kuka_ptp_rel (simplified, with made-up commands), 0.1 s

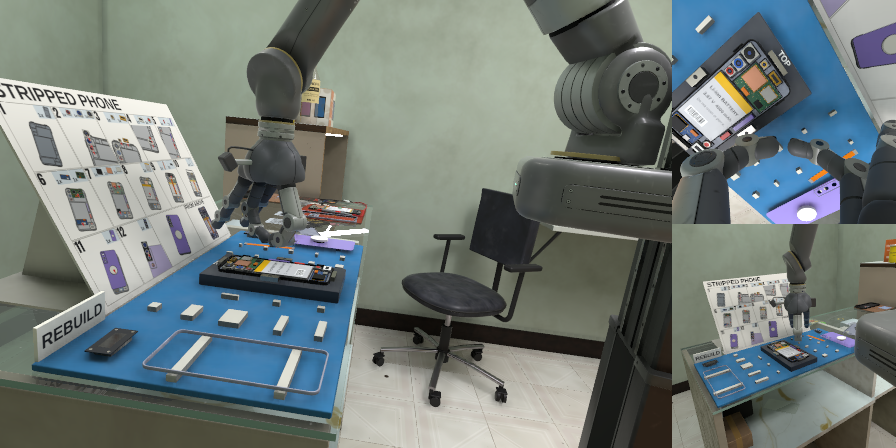R joints -25 36 -12 112 4 38 18, 541 130 47, 0 0 -100, 91 -40 0, 10, tips 0 -18 158, 30 123 159, 0 15 160, -30 122 160. Torso joints 906. Base. Camera 192 749 240, 34 -92 -21, -93 -37 10

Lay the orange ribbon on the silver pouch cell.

PTP_REL {A1 -0.56, A2 1.04, A3 -2.28, A4 -1.12, A5 2.28, A6 0.75, A7 6.08}
GRIP(9.0)
SET_ring({ring_x 0.0, ring_y 1.0, ring_z -0.7})
